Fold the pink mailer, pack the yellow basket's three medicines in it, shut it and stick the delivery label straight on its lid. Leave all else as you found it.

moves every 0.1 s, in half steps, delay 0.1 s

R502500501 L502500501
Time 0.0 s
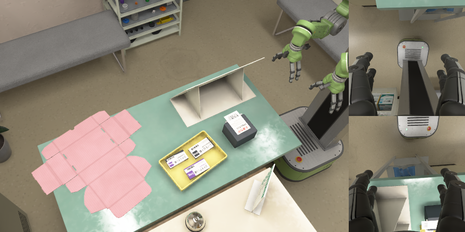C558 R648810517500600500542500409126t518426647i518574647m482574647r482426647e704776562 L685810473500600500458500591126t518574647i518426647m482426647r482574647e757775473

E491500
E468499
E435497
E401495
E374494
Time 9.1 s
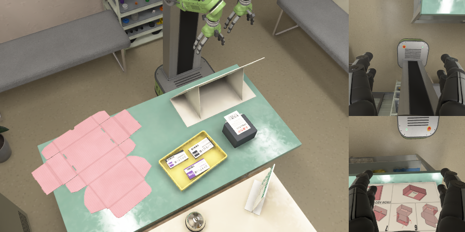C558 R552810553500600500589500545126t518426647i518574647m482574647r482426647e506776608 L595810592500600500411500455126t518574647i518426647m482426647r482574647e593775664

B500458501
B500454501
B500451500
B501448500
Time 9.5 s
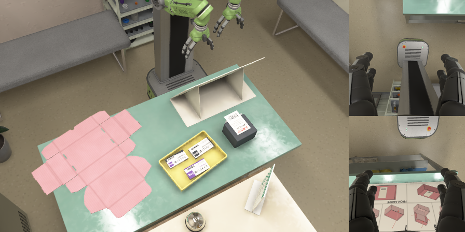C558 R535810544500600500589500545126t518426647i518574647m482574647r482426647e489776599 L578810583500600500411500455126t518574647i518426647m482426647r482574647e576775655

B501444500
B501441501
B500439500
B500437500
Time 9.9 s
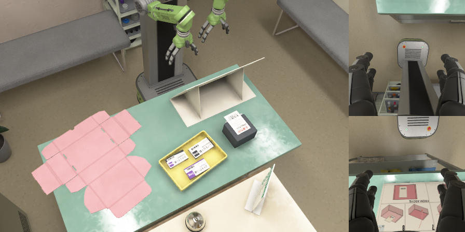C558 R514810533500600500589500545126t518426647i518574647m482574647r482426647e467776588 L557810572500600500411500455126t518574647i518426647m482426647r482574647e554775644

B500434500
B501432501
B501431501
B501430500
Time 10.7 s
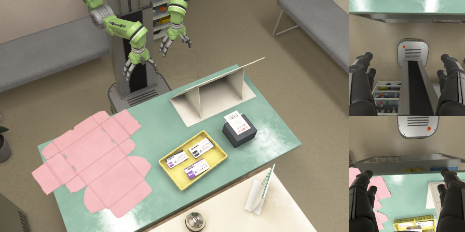C558 R462810507500600500589500545126t518426647i518574647m482574647r482426647e416776562 L505810546500600500411500455126t518574647i518426647m482426647r482574647e502775618

B501429500
B501430500
B500430501
B500432501
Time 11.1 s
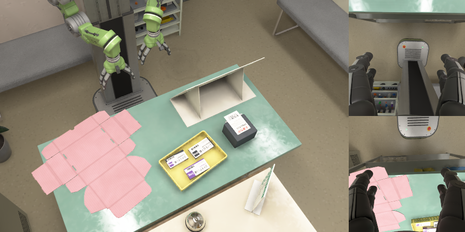C558 R436810493500600500589500545126t518426647i518574647m482574647r482426647e389776548 L479810532500600500411500455126t518574647i518426647m482426647r482574647e476775604

B501433501
B501435500
B501437500
B500440500
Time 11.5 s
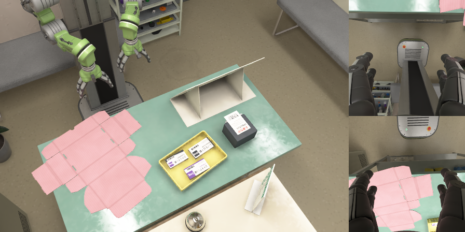C558 R411810480500600500589500545126t518426647i518574647m482574647r482426647e365776535 L454810520500600500411500455126t518574647i518426647m482426647r482574647e452775592

B500443500
B500446500
B501449500
B501453501
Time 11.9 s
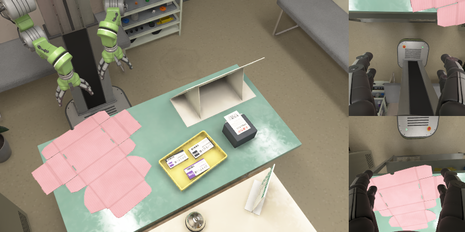C558 R391810470500600500589500545126t518426647i518574647m482574647r482426647e345776525 L434810509500600500411500455126t518574647i518426647m482426647r482574647e431775581

B500457501
B500460500
B500464500
B501468500
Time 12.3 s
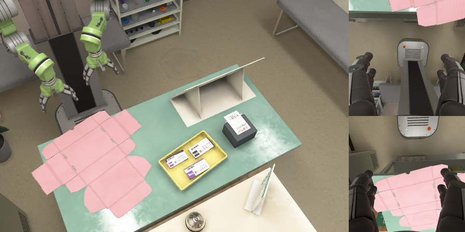C558 R376810462500600500589500546126t518426647i518574647m482574647r482426647e330776517 L419810501500600500411500455126t518574647i518426647m482426647r482574647e416775573

B500473500
B500477500
B500482500
B500486500
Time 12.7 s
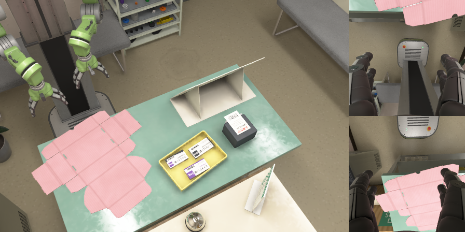C558 R367811457500600500589500546126t518426647i518574647m482574647r482426647e321776512 L410810496500600500411500454126t518574647i518426647m482426647r482574647e407775569

B500491500
hold
hold
hold
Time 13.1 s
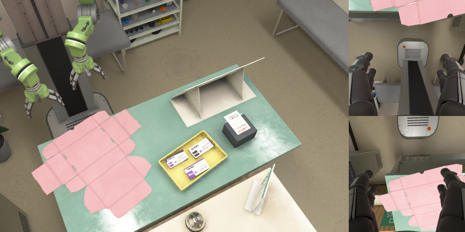C558 R365810456500600500589500546126t518426647i518574647m482574647r482426647e319776511 L408810495500600500411500454126t518574647i518426647m482426647r482574647e405775568

E505500
E525502
E557505
E592509
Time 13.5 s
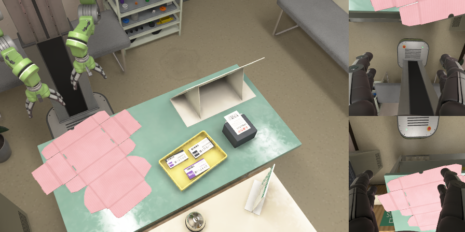C558 R365810456500600500589500546126t518426647i518574647m482574647r482426647e319776511 L408810496500600500411500454126t518574647i518426647m482426647r482574647e405775568

E619512
E633513
E630513
E612511
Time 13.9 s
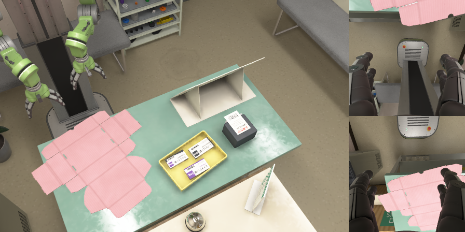C558 R365810456500600500589500546126t518426647i518574647m482574647r482426647e319776511 L408810496500600500411500454126t518574647i518426647m482426647r482574647e405775568

E579508
hold
hold
hold
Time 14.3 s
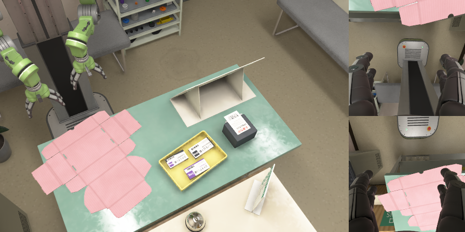C558 R365810456500600500589500546126t518426647i518574647m482574647r482426647e319776511 L408810496500600500411500454126t518574647i518426647m482426647r482574647e405775568

hold
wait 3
Lt500502499i500498499m500498499r500502499
Lt500509496i500491496m500491496r500509496
Lt500518488i500481489m500481489r500519489
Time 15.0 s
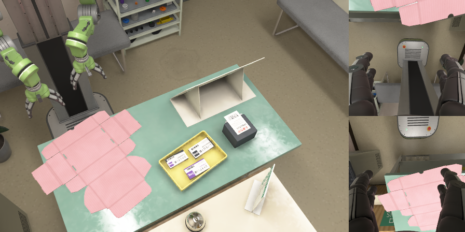C558 R365810456500600500589500546126t518426647i518574647m482574647r482426647e319776511 L408810496500600500411500454126t518577645i518424646m482424646r482576646e405775568

Lt500523484i500476485m500476485r500524485
Lt500520485i500480486m500480486r500520486
Lt500511490
Lt500503496
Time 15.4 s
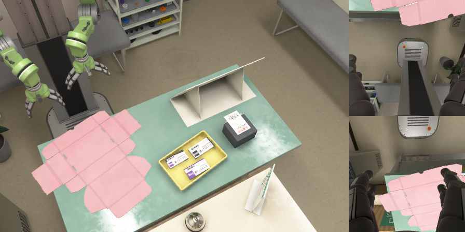C558 R365810456500600500589500546126t518426647i518574647m482574647r482426647e319776511 L408810496500600500411500454126t518601628i518400631m482400631r482600631e405775568

Li500498498m500498498r500502498
hold
Rt500498499i500502499m500502499r500498499
Rt500491495i500509495m500509495r500491495
Rt500482488i500519489m500519489r500481489
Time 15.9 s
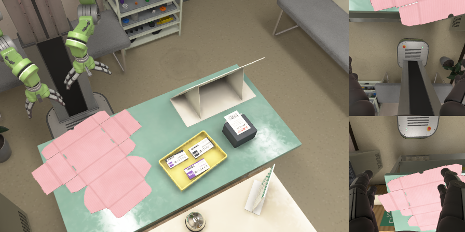C558 R365810456500600500589500546126t518423645i518576646m482576646r482424646e319776511 L408810496500600500411500454126t518601627i518398629m482398629r482602629e405775568

Rt500477484i500524485m500524485r500476485
Rt500481485i500521486m500521486r500479486
Rt500490491
hold
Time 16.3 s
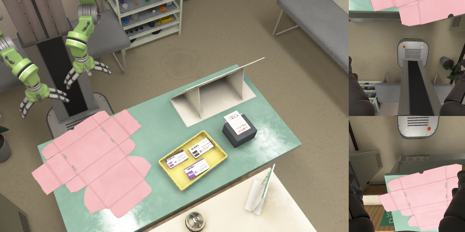C558 R365810456500600500589500546126t518400628i518601630m482601630r482399630e319776511 L408810496500600500411500454126t518601627i518398629m482398629r482602629e405775568

hold
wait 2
L504500500499500497500
L512504499499500493500
L521506498499502488500
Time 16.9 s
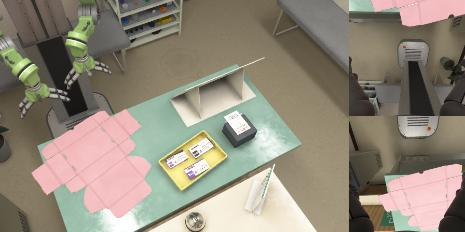C558 R365810456500600500589500546126t518399627i518602629m482602629r482398629e319776511 L409811495502600500411502454126t518601627i518398629m482398629r482602629e405775568

L533508497498504486500
L541508494498504481500
L551510492497504476500
L559508490497504471500e499508502
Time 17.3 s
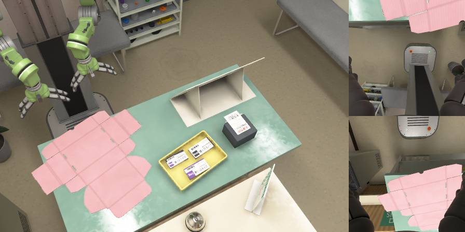C558 R365810456500600500589500546126t518399627i518602629m482602629r482398629e319776511 L418813494515599498411513457126t518601627i518398629m482398629r482602629e405777567

L567506487497506467500e499504502
L575502485497508462500e499508502
L581498483494510459500e499512502
L585490478494512454500
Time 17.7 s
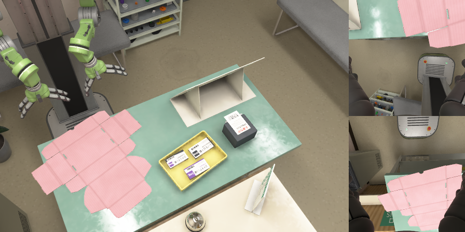C558 R365811456500600500589500546126t518399627i518602629m482602629r482398629e319776511 L434813491539592495414534461126t518601627i518398629m482398629r482602629e405779567

L585482474494514450500
L584474467493516447500
L582466463493518447500
L578456457492520444500e499514502
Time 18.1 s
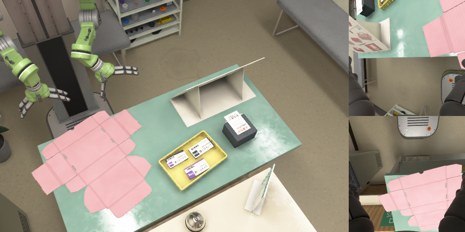C558 R365810456500600500589500546126t518399627i518602629m482602629r482398629e319776511 L453808484567572486428561468126t518601627i518398629m482398629r482602629e405783567

L568448450494524441500
L556442443495528439500
L543440439495532439500
L526438432495536439500
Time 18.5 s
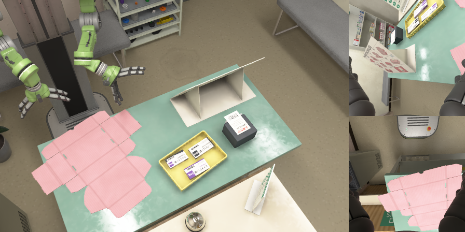C558 R365810456500600500589500546126t518399627i518602629m482602629r482398629e319776511 L466796472587539469453585477126t518601627i518398629m482398629r482602629e405786566

L507438425497540440500
L487440419501544442500
L469448417502548443500
L450456414503550441500
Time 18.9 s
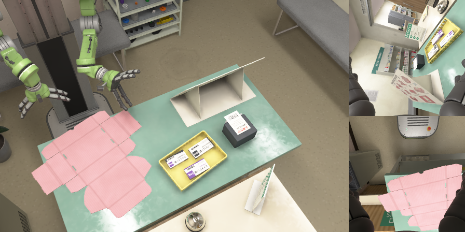C558 R365810456500600500589500546126t518399627i518602629m482602629r482398629e319776511 L465783454583504444486598486126t518601627i518398629m482398629r482602629e405790565

L430462413502552443500
L414464413501554445500
L401466416500558446500
L392478418506560449500
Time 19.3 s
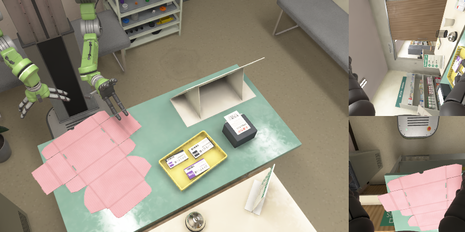C558 R365810456500600500589500546126t518399627i518602629m482602629r482398629e319776511 L447774435553477418521597486126t518601627i518398629m482398629r482602629e405795563

L387500422513558453500
L393528427525554456500
L408554437533548461500e506510467
L432568449541540465500e507514465
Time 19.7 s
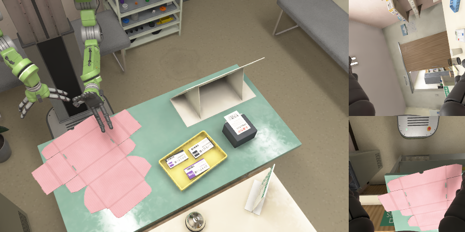C558 R365810456500600500589500546126t518399627i518602629m482602629r482398629e319776511 L425779419512481403545589488126t518601627i518398629m482398629r482602629e406798556

L457576460546532467500e508516462
L479570471547524470500e509510460
L496566482546518472500e511506461
L511562492545514474500e511504461
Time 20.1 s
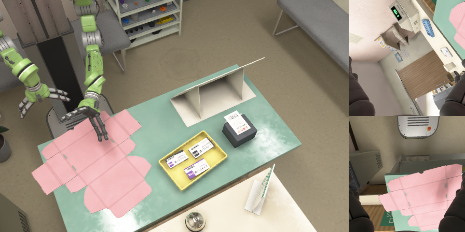C558 R365811456500600500589500546126t518399627i518602629m482602629r482398629e319776511 L419795412493512401563578505126t518601627i518398629m482398629r482602629e408801549

L522558500544510475500e513504462
L532556507544506475500e513502462
L542552515544502475500e512500463
L551546519543498477500e514498464
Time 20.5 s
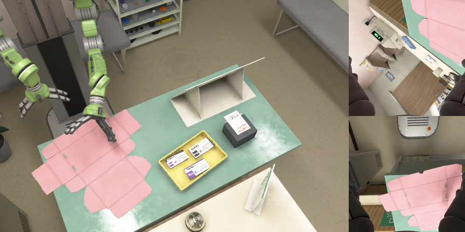C558 R365810456500600500589500546126t518399627i518602629m482602629r482398629e319776511 L425808413493543410576561523126t518601627i518398629m482398629r482602629e410802542

L554540526540494480500e513498466
L555532528537494481500e513498471
L556526531534492482500e512498472
L555522533531490482500e512496472
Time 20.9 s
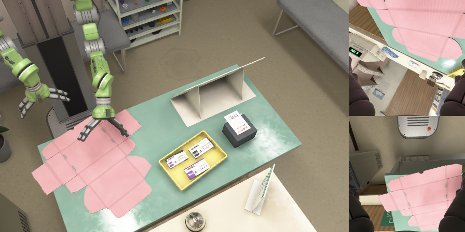C558 R365810456500600500589500546126t518399627i518602629m482602629r482398629e319776511 L437816419505565424581541541126t518601627i518398629m482398629r482602629e413802536

L552516534528490485500e512496477
L548510534527490487500e511496479
L543506531522492487500e509494482
L538504526519492489500e508496484
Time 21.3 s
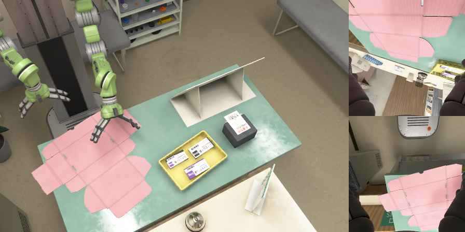C558 R365810456500600500589500546126t518399627i518602629m482602629r482398629e319776511 L448819426516577438582525552126t518601627i518398629m482398629r482602629e415801532

L531502523515492492500e506496488
L524498519513494493500e506498488
L517498515509496496500e504498493
L509500509506498496500e502498496
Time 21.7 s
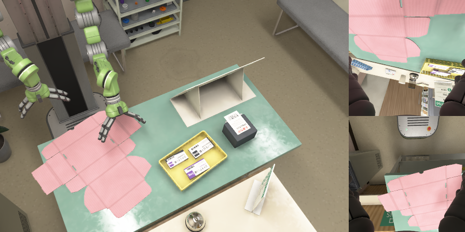C558 R365810456500600500589500546126t518399627i518602629m482602629r482398629e319776511 L454820430523581446580516557126t518601627i518398629m482398629r482602629e416801530

L503498504e501498498
Le501500498
L499498502
hold
hold
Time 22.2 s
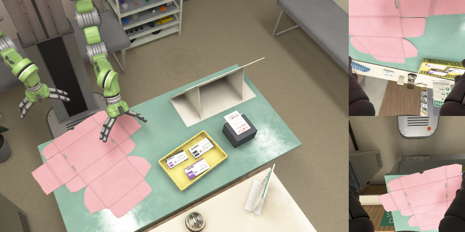C558 R365810456500600500589500546126t518399627i518602629m482602629r482398629e319776511 L455820430524582447580514558126t518601627i518398629m482398629r482602629e416800529

hold
hold
L498498504
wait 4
R496500498499500502500
R492504494495498504500
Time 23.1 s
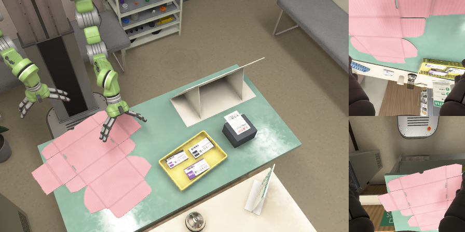C558 R365811456500600500589500546126t518399627i518602629m482602629r482398629e319776511 L455820431524582447580514558126t518601627i518398629m482398629r482602629e416800530

R485506486492494507500
R477508479490492511500
R470510471487490516500
R465512464483488520500e499502502
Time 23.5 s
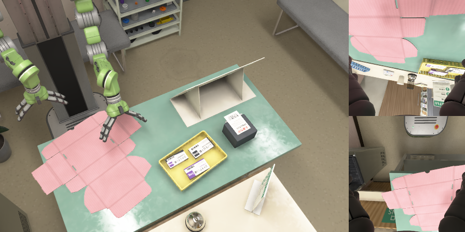C558 R361812451492599493586510550126t518399627i518602629m482602629r482398629e319777511 L455820431524582447580514558126t518601627i518398629m482398629r482602629e416800530

R460512455479486523500
R457510449477482527500
R453506442476478530500
R450500436473476536500
